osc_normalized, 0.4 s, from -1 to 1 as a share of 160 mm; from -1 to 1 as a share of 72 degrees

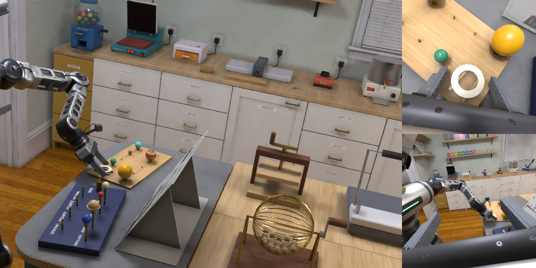R 372 -97 1257, -26 96 -7, 95 27 13, 110. L 409 366 908, 55 41 -73, 60 -80 0, 76. Camera 1536 -968 1826, -45 81 -39, 84 53 13

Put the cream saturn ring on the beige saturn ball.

[0.000, 0.000, 0.000, 0.000, 0.000, 0.000, -1.00, -0.001, 0.006, -0.004, 0.000, 0.000, 0.000, 0.14]
